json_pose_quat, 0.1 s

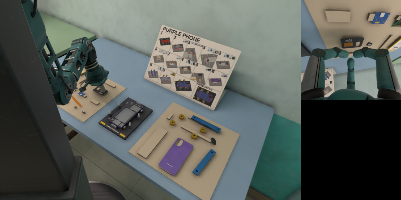R 442 -102 51, 42 -8 -90, 83 43 35, 14, tips 0 -16 136, 13 8 137, -13 8 137. Base. Camera -377 -244 719, 73 -10 -68, -8 -100 6
{"arm": {"position": [0.442, -0.102, 0.051], "rotation": [0.204, 0.529, 0.820, 0.084], "gripper": 0.014, "thumb": [0.000, -0.016, 0.136], "index": [0.013, 0.008, 0.137], "middle": [-0.013, 0.008, 0.137]}, "base": [0.000, 0.000, 0.000]}

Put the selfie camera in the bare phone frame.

{"arm": {"position": [0.428, -0.073, 0.052], "rotation": [0.178, 0.399, 0.897, 0.066], "gripper": 0.013, "thumb": [0.000, -0.015, 0.136], "index": [0.013, 0.007, 0.136], "middle": [-0.013, 0.008, 0.136]}}
